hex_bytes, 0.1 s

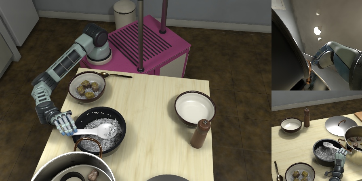R -251 776 410, 62 15 -77, 29 -95 5, 0, tips 13 32 104, 17 45 105, 1 43 105, -11 42 102, -23 42 92. Camera 913, -2 79 61, 100 2 0

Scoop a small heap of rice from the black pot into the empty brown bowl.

800800800800800800FFF800800800800800800800800800800800800800800800
